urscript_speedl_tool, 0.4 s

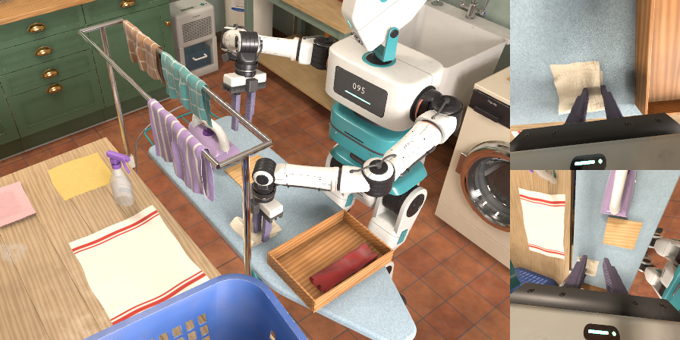R -48 971 1334, -9 97 -23, 79 21 57, 39. L 13 1209 1096, -3 100 3, 59 4 -80, 31. Base. Camera 2102, 0 66 76, 100 1 0

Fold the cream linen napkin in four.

speedl(in_tool([0.000, 0.001, -0.001, 0.00, 0.00, 0.00]), a=5) # right
rq_move(177) # right
speedl(in_tool([0.000, -0.011, 0.001, 0.02, 0.01, 0.00]), a=5) # left
rq_move(210) # left
set_base([0.000, 0.000, 0.000])
